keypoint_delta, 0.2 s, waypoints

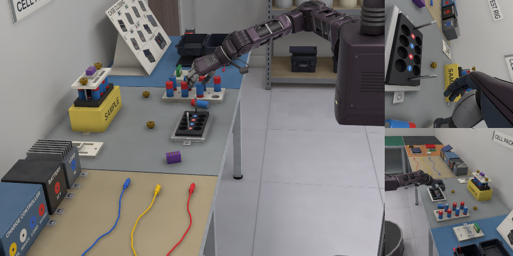R -20 674 1616, -41 81 41, -83 -15 -54, 38, tips 13 14 105, 20 64 106, 6 64 106, -8 34 55, -18 33 50. Base. Camera 1562, -3 46 89, 100 5 0

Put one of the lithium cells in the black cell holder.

R516518513473487504491493494t500500500i500500500m501500500r500500500l500500500 B500500500
